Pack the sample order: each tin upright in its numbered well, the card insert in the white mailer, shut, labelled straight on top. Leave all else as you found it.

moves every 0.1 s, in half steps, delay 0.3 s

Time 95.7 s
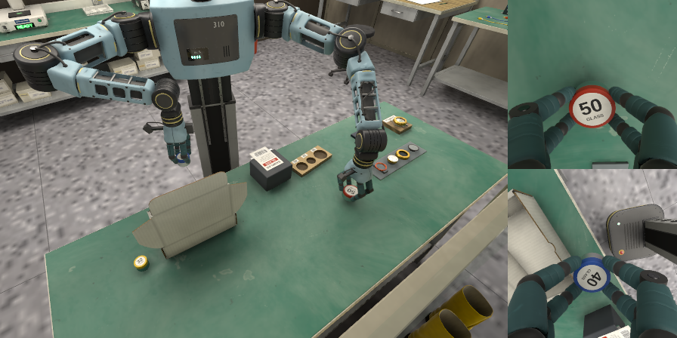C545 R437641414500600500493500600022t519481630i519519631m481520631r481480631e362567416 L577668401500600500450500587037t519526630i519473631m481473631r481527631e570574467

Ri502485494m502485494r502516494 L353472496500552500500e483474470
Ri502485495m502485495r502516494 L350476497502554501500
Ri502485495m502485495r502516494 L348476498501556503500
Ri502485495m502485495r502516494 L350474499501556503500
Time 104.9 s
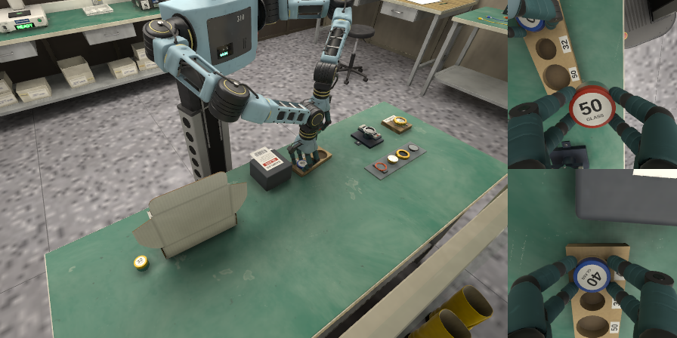C545 R542675440500600500436500577040t519472630i519528631m481528631r481472631e478589412 L557655474500600500456500590037t518526631i519473631m481473631r481527631e576562538

R496492498
R496468498
R495442498e496462479
R489420495501500498500e490450467
R475414487501502498500e477448457 L498500495500498500500
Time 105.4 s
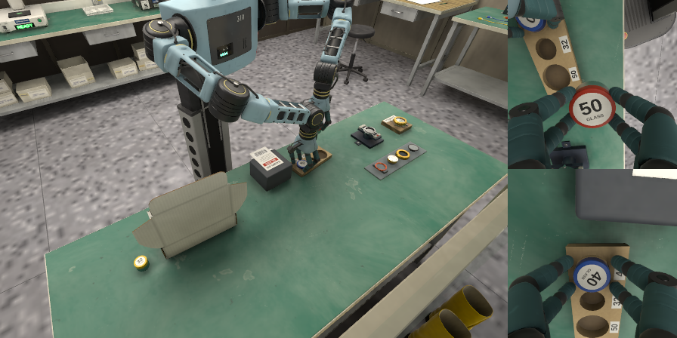C545 R542674440500600500436500577042t519471631i519529631m481529631r481471631e478589411 L557655474500600500456500590037t518526631i519473631m481473631r481527631e576562538

R445418471 L505510478500492500500
R416428454501502498500 L512522457500482500500
R391438441503502497500 L520536435498476499500
R377444432503504497500 L524544421498472499500
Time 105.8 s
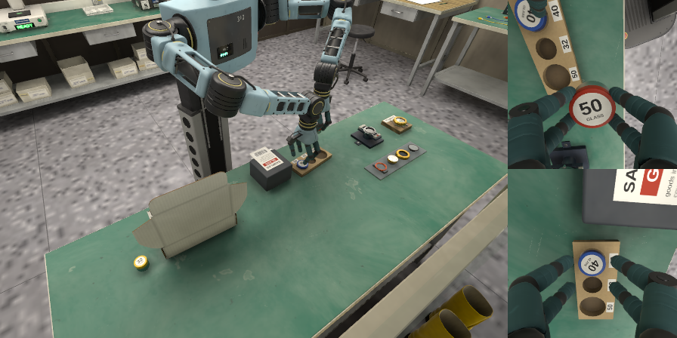C545 R539661438501600500436501577042t519471631i519529631m481529631r481471631e474580404 L557656474500600500454500589037t518526631i519473631m481473631r481527631e576563537

R371446430 L524544425498472499500
R371448430501504498500 L521536439498474499500
R372448432 L512520464
R372450432503504499500
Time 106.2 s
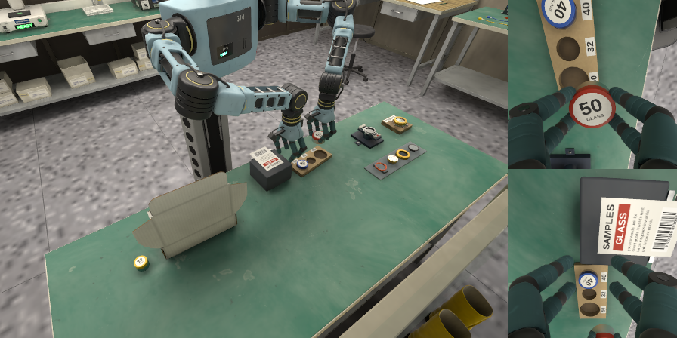C545 R521651428504600501438501578042t519471631i519529631m481529631r481471631e455574390 L561663462499600500442499581037t518526631i519473631m481473631r481527631e574568526

R372450432503504499500 L499500497
R371454432503504499500
R370460429501504498500
R368468428501504498500
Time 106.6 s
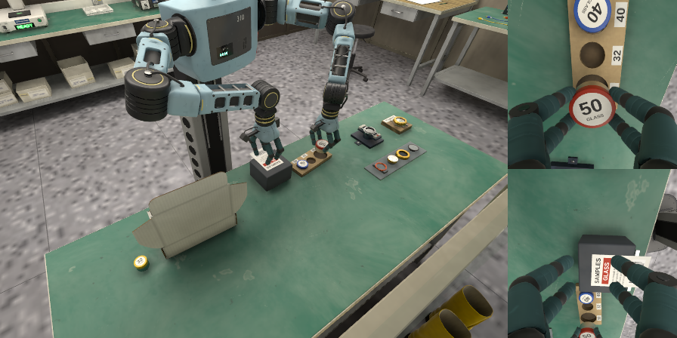C545 R500643416506600502439502579042t519471631i519529631m481529631r481471631e429569384 L563665457499600500436500577037t518526631i519473631m481473631r481527631e573571522

R369478426501504498500
R366484427503504499500
R366492427503504499500
R364496426503504499500e377512601
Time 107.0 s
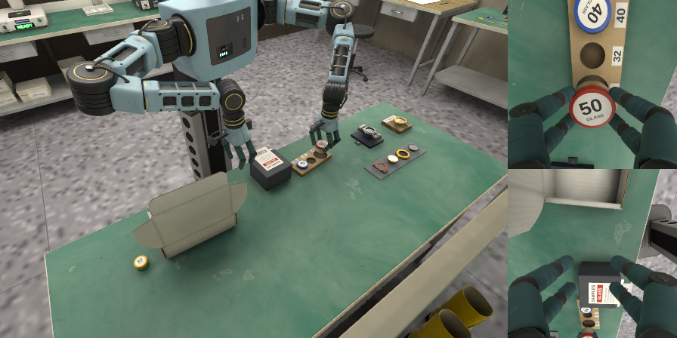C545 R479637404508600503441503581042t519471631i519529631m481529631r481471631e400568390 L563665457500600499436500577037t518526631i519473631m481473631r481527631e573571522

R365500425501504498500
R367500425501504498500
R367500425501504498500
R364500426501504498500e446506583
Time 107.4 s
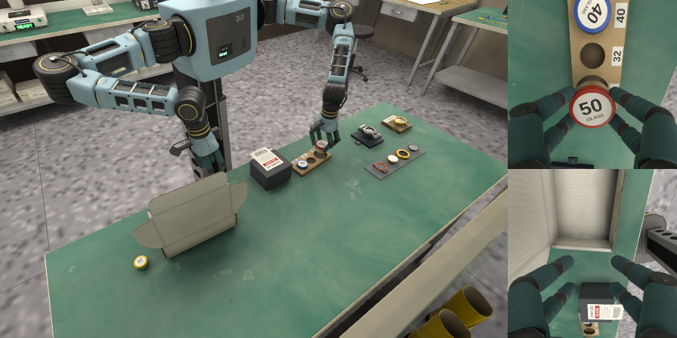C545 R458636391510599504443502582042t519471631i519529631m481529631r481471631e378569406 L563666457500600499436500577037t518526631i519473631m481473631r481527631e573571522

R364500426501504498500e460508570
R364500426501504498500e470510559
R364500426501504498500e482508540
R366502423501504498500e489504524
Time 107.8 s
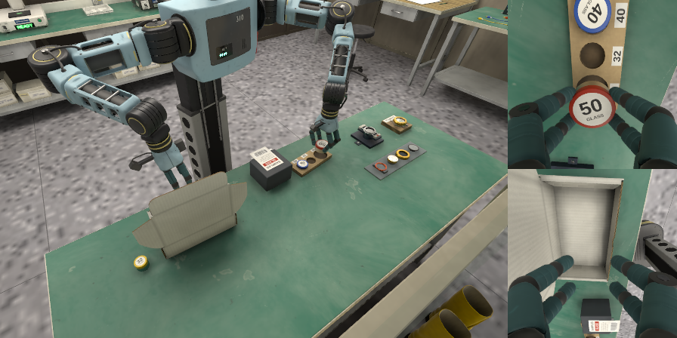C545 R436636379513599505445503583042t519471631i519529631m481529631r481471631e368570420 L563665457500600499436500577037t518526631i519473631m481473631r481527631e573571522

R374514420503504499500e499502502
R389532411501504498500e511502474
R417558406501502498500e526504446 Le498496495
R449584403501502498500
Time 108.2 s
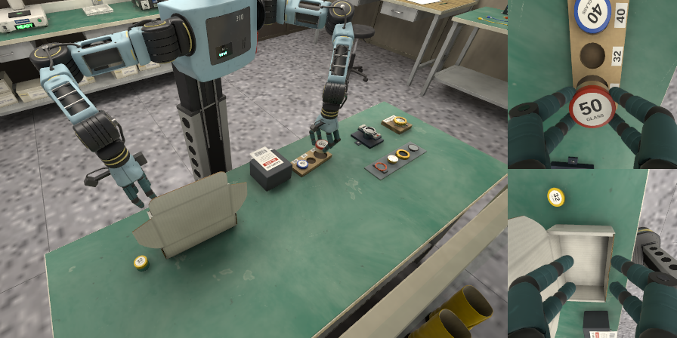C545 R415637366515599506447503585042t519471631i519529631m481529631r481471631e365571426 L563666457500600499436500577037t518526631i519473631m481473631r481527631e573571522

R483602405501502498500
R504610412500504500500
R512598424497504501500
R511578441 L501498503500498500500
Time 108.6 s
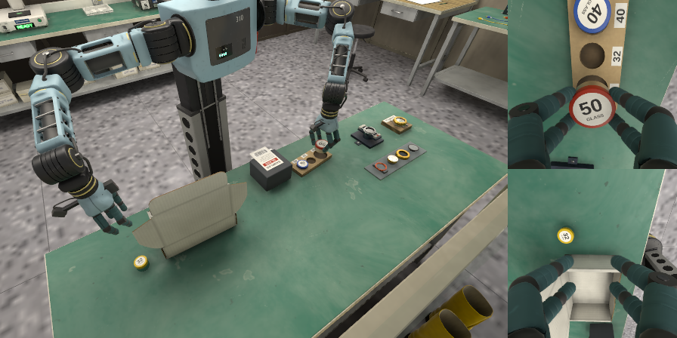C545 R405649350518598509448502585042t519471631i519529631m481529631r481471631e371572414 L563665457500600500436500577037t518526631i519473631m481473631r481527631e573570522

R505546463
R499522482
hold
hold
